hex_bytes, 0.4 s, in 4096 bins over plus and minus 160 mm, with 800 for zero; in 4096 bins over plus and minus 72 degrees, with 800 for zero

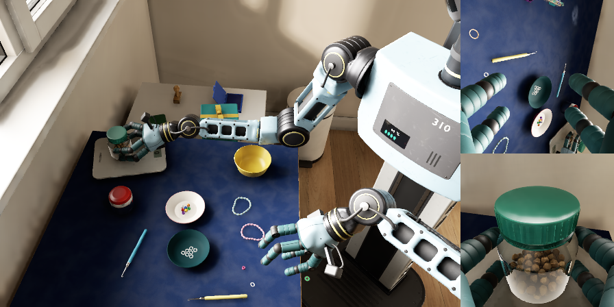R -324 884 839, -96 25 -12, -12 -1 99, 60, tips 19 -37 131, 19 38 131, -19 38 131, -19 -38 131. L 103 743 391, -70 71 -8, -71 -71 -3, 56, tips 19 36 130, 19 -36 131, -19 -36 131, -19 36 131. Camera 945, 1 74 67, 100 -1 0

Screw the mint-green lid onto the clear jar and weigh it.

7AE7FE81280080080098B8008008008008008008008008008008008008008008008008008007F5800800800800800800800800800800800800
